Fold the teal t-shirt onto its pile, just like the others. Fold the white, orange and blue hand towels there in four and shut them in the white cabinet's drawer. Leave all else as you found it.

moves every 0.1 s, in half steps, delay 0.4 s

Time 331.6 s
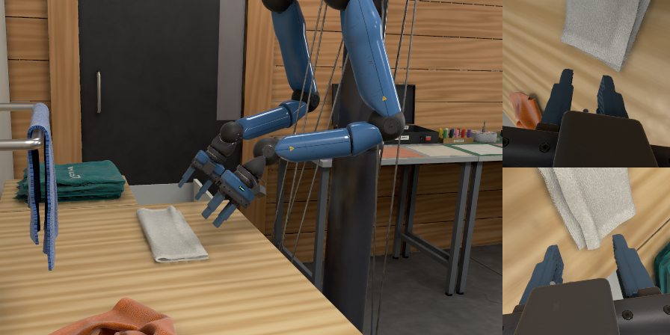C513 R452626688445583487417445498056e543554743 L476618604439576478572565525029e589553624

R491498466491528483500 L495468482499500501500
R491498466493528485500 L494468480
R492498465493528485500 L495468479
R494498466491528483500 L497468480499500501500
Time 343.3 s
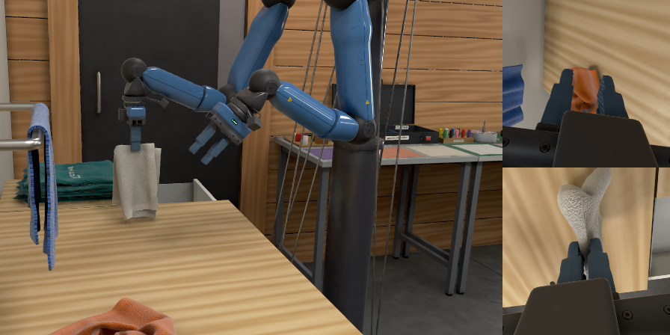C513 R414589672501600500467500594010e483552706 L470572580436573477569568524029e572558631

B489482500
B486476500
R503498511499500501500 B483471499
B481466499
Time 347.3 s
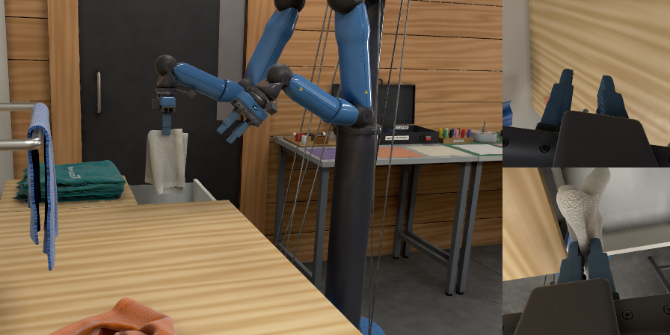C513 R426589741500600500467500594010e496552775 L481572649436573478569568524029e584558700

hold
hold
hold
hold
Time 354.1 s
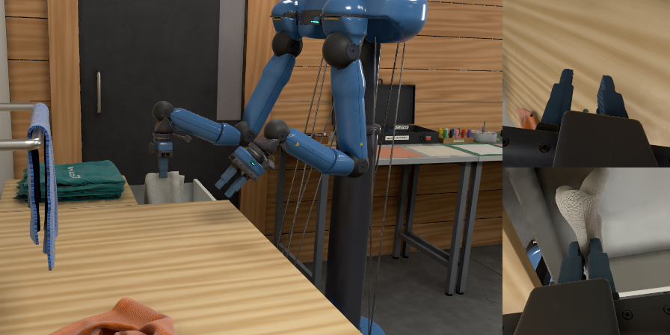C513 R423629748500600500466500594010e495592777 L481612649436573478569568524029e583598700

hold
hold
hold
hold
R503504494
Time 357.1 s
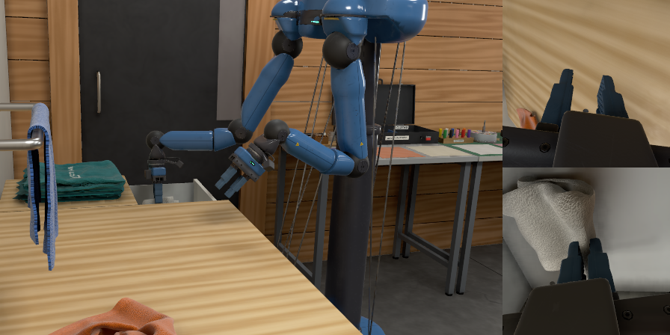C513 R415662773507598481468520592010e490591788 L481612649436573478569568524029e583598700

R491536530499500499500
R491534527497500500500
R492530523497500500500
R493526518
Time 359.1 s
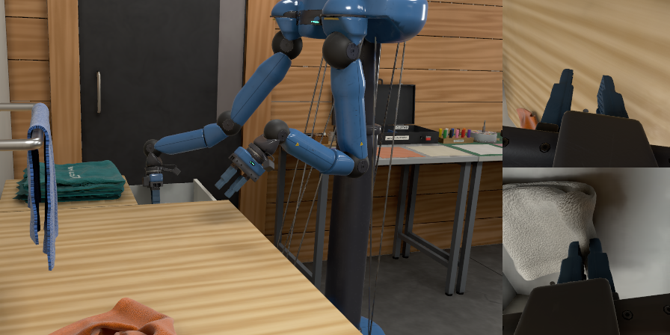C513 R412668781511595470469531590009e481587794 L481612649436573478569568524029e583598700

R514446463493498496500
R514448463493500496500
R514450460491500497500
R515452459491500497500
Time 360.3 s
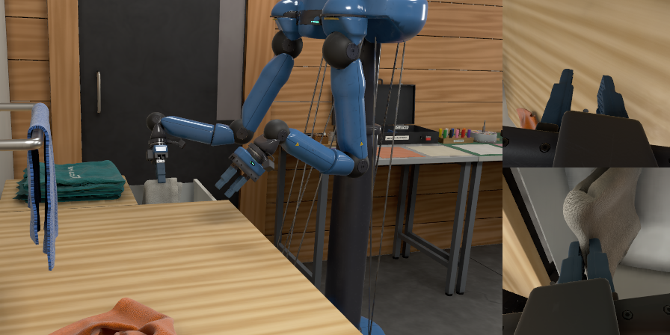C513 R421637755515589457471546584009e491592788 L481612649436573478569568524029e583598700

R514496463
R509498473497500500500
R504500487497500500500
R501498496
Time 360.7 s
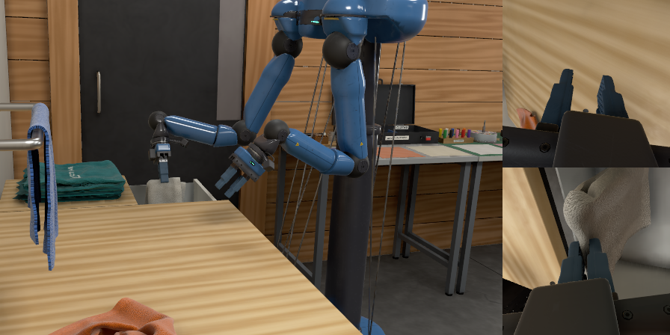C513 R426634742517586452472551581009e494593784 L481612649436573478569568524029e583598700

R500498500
hold
hold
hold
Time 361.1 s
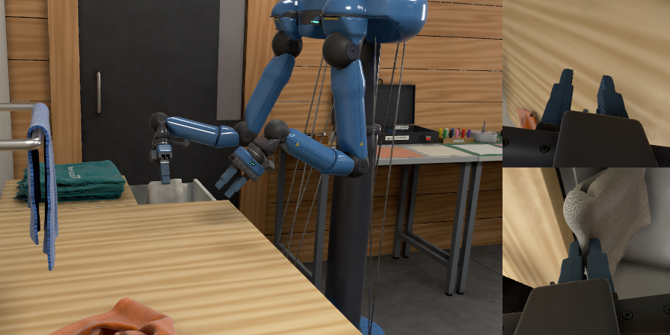C513 R427634738517586451472552581009e495593783 L481612649436573478569568524029e583598700

hold
hold
hold
hold
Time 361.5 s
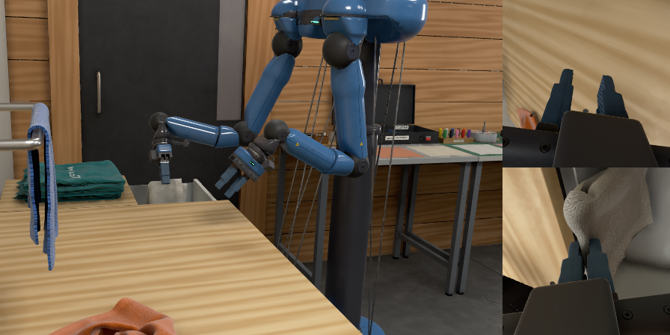C513 R427634738517586451472552581009e495593783 L481612649436573478569568524029e583598700

hold
hold
R500510500
R500520500499498499500
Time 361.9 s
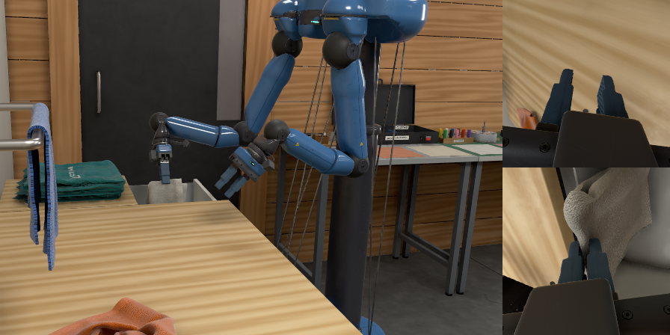C513 R427634738517586451472552581009e495593783 L481612649436573478569568524029e583598700

R499528501
R496530504499500501500
R496524513
R495516523
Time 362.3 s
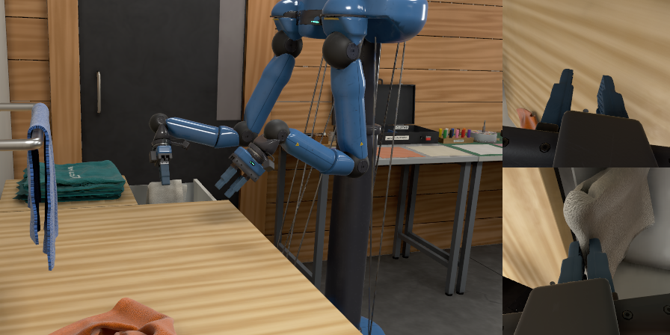C513 R427636738518585451472552580009e494593783 L481612649436573478569568524029e583598700

R491510530
R488506533
R491504530
R492502523
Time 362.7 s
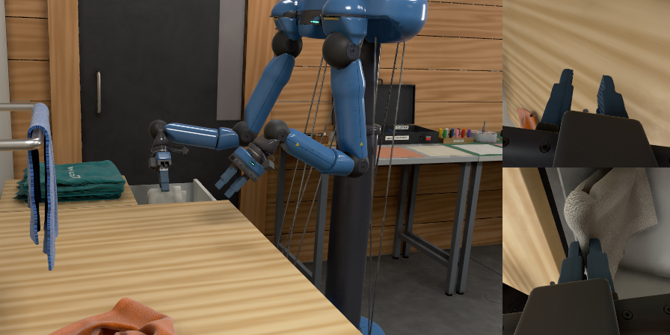C513 R426641740518585451471552580009e495593784 L481612649436573478569568524029e583598700

R496502513
hold
hold
hold
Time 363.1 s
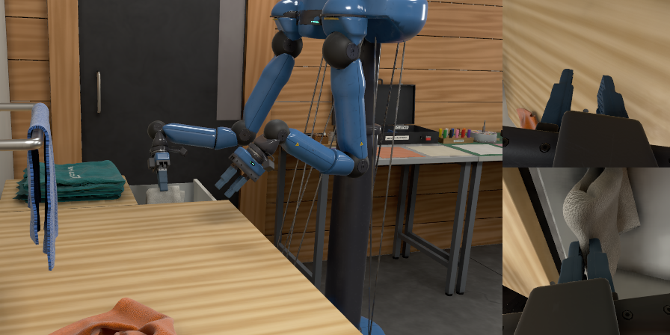C513 R424643747518585451471552580009e493593786 L481612649436573478569568524029e583598700

hold
R500498500
hold
hold
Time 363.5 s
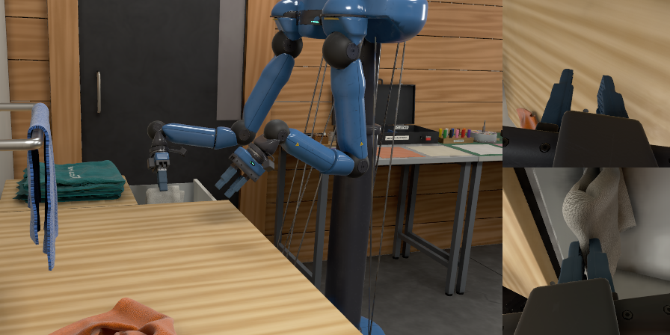C513 R424643748518585451471552580009e493592786 L481612649436573478569568524029e583598700

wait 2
R496496510
R492494523
R489492531
R488490536
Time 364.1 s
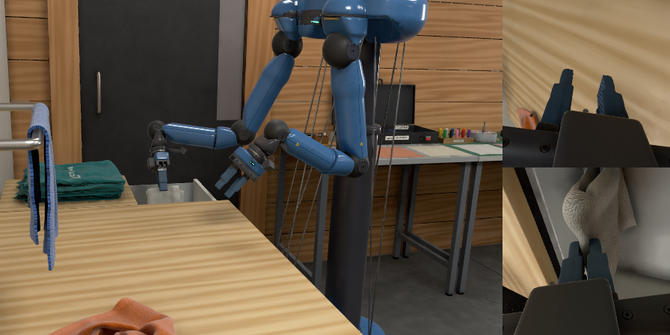C513 R424643748518585451471552580009e493592786 L481612649436573478569568524029e583598700

R486494540
R486500540
R488502538
R486502537
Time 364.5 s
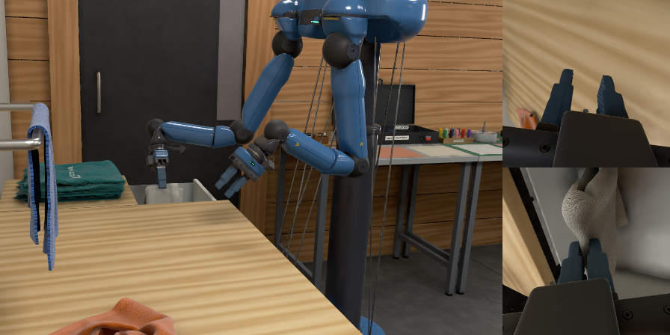C513 R421641754518585451471552580009e491592788 L481612649436573478569568524029e583598700

R488504533
R492504526
R496500516
hold
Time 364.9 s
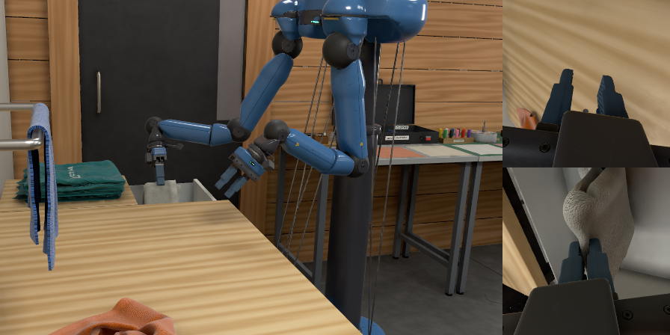C513 R418641763518585451471552580009e488590791 L481612649436573478569568524029e583598700

hold
hold
hold
hold
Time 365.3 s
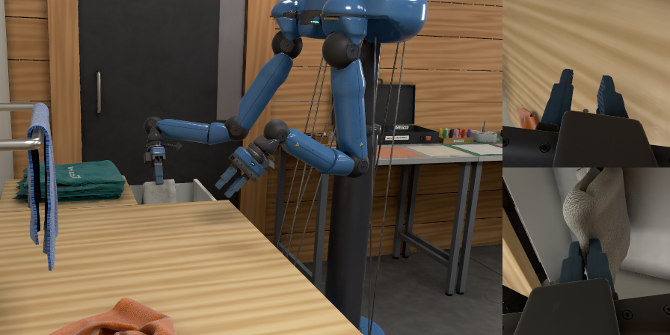C513 R417642767518585451471552580009e487590793 L481612649436573478569568524029e583598700

hold
R497508506
R496516513503500500500
R493524521504502501500
R491532530506502503500
R489536531507500504500
R489536531509500503500
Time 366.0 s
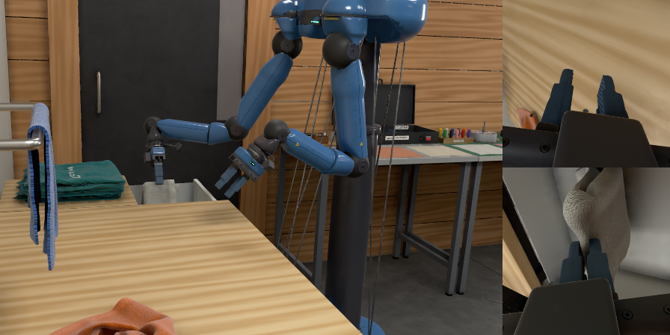C513 R417643768518585451471552580009e486589793 L481612649436573478569568524029e583598700

R491538530510500504500
R491542527510500504500
R493544524511500503500
R492542526513500504500
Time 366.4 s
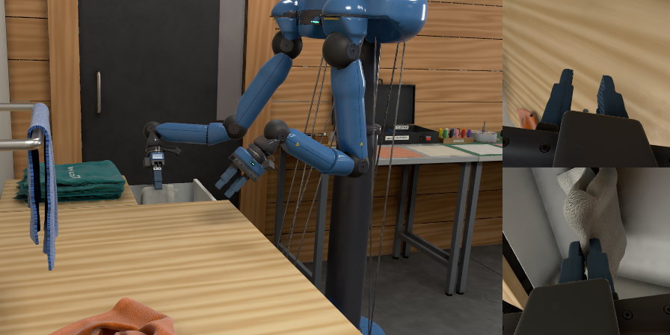C513 R414651774516588455471548583009e484588795 L481612649436573478569568524029e583598700

R490544524511500505500
R492544523510500504500
R495544520510500504500
R493544518510500504500
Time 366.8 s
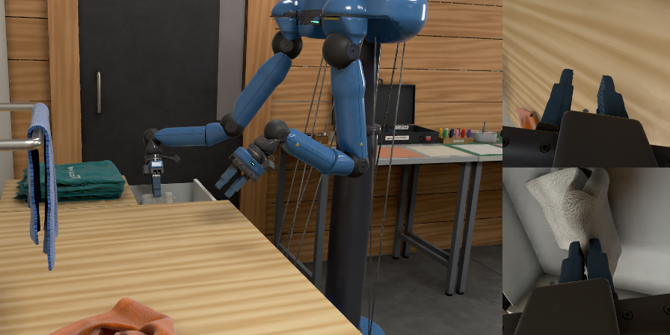C513 R413660780514591462470541586009e481586795 L481612649436573478569568524029e583598700

R493546516510500504500
R493542516509500503500
R495534511507500501500
R497524509506500503500
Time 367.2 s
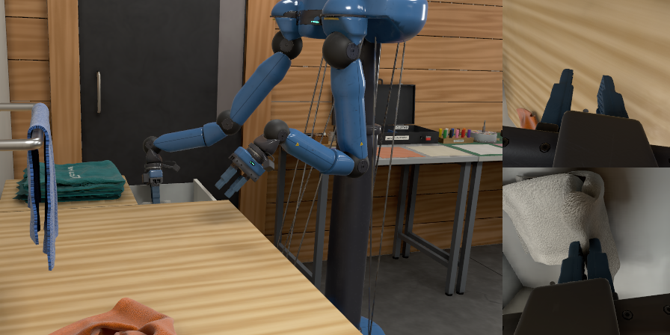C513 R411669784512594468469534589009e478584796 L481612649436573478569568524029e583598700

R501514504
hold
hold
hold
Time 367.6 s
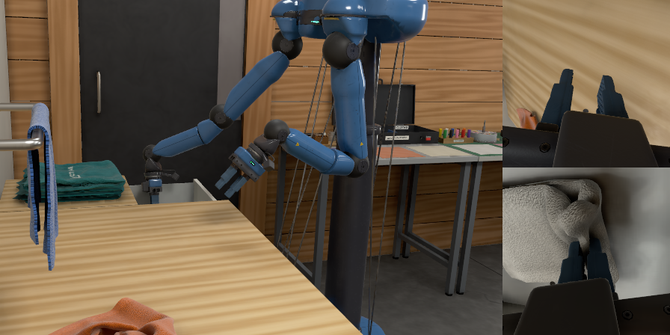C513 R409678787510596474468528590009e470578797 L481612649436573478569568524029e583598700

R500496503
R499486504
R500478506
R500472508
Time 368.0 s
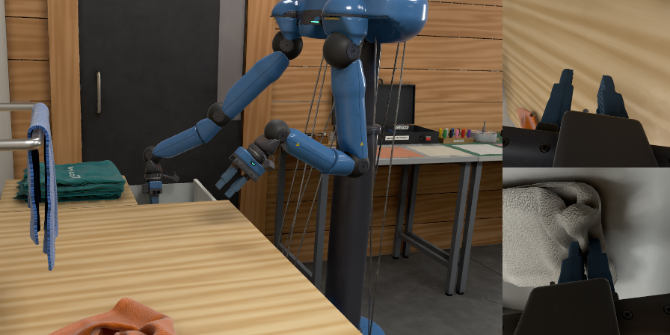C513 R409679788509596474468527591009e470578797 L481612649436573478569568524029e583598700

R497472511500502500500
R495476514499502499500
R493480518496500499500
R492482520494500497500
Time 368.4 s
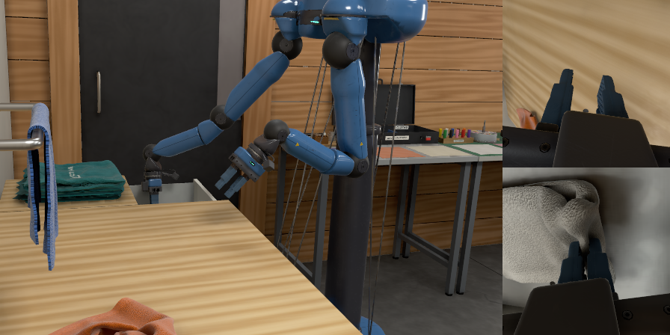C513 R409676789509596475468527591009e475582797 L481612649436573478569568524029e583598700

R492486520494500497500
R495488517496500499500
hold
hold
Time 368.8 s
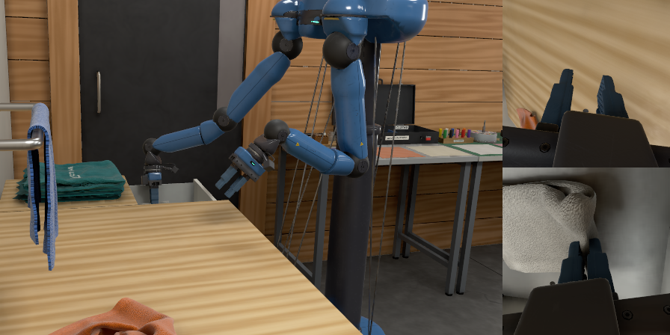C513 R408671792509596472469529590009e474581799 L481612649436573478569568524029e583598700

hold
hold
R500500500500500500517
hold
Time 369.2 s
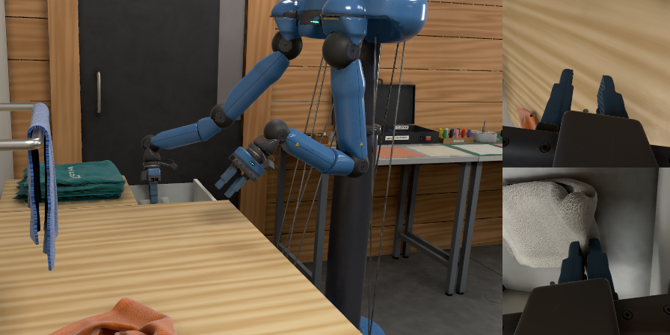C513 R407669795510595470469532590009e472579801 L481612649436573478569568524029e583598700

hold
R500498500
hold
hold
hold
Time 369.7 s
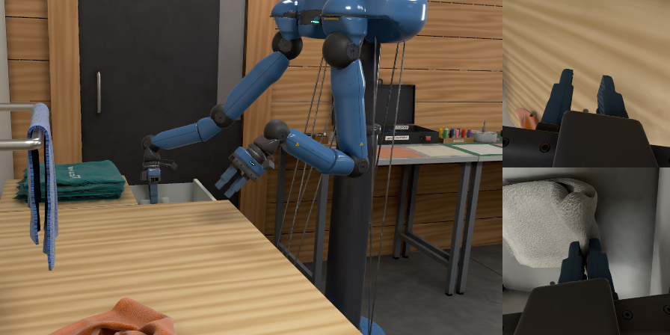C513 R407669795510595470469532590014e472579801 L481612649436573478569568524029e583598700

hold
hold
hold
hold
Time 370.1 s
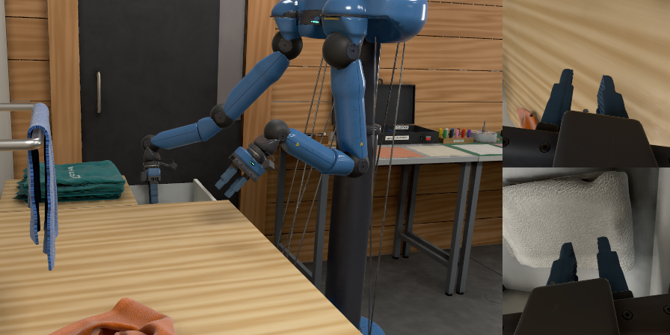C513 R407669795510595470469532590026e472579801 L481612649436573478569568524029e583598700

R499486501
R500470503
R501456501501498501500
R504448499504498501500
R513446487509500503500
R522448474513500504500
R531452463516500504500
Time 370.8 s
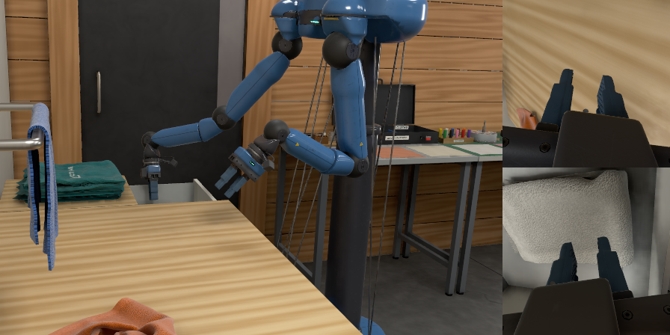C513 R407664796510595470469531590026e474581800 L481612649436573478569568524029e583598700

R533454457516500504500
R536456454516500504500
R537460453516500504500
R537468450514500505500
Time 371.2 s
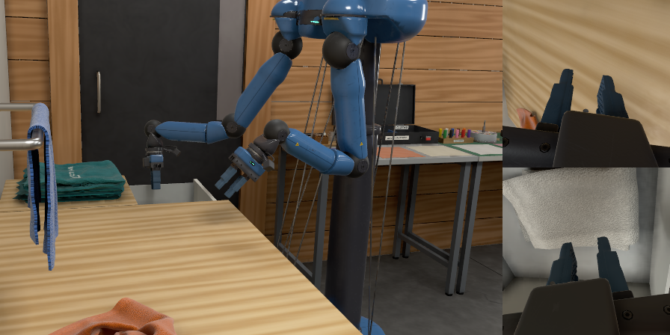C513 R411651791507598479467522592026e487589795 L481612649436573478569568524029e583598700

R540478447514500505500
R542484446516500504500
R543486444514500503500
R543486444513500504500
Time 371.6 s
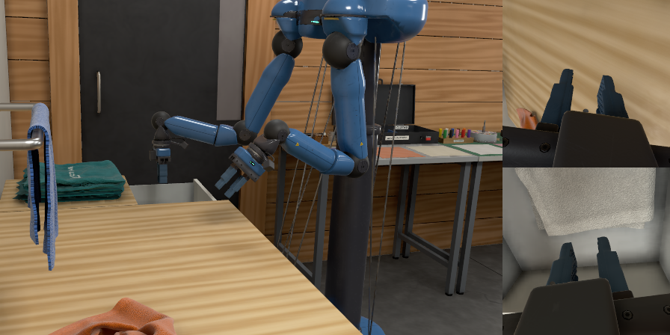C513 R418643782503599490467511594026e494593791 L481612649436573478569568524029e583598700

R542488443513500504500
R542488443513500504500
R542486446514500505500
R540488450513498504500
